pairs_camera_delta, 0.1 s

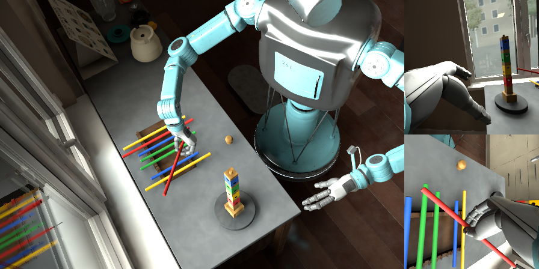R -83 62 1468, -35 61 71, 91 41 9, 7, tips 15 35 124, 24 57 125, 7 58 125. L 361 197 1233, -68 32 66, 53 -41 74, 96, tips 15 12 123, 21 -106 124, 4 -106 125. Base. Camera 2094, -11 -49 -86

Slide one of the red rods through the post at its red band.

R: position x=+4 y=+1 z=-10 rotation rx=+0.6 ry=-15.0 rz=-4.8 grip=-7 thumb thumb_x=+1 thumb_y=+12 thumb_z=-4 index index_x=-1 index_y=-6 index_z=-2 middle middle_x=-1 middle_y=-5 middle_z=-2 | L: position x=+0 y=+0 z=+0 thumb thumb_x=+0 thumb_y=+0 thumb_z=+0 index index_x=+0 index_y=+0 index_z=+0 middle middle_x=+0 middle_y=+0 middle_z=+0
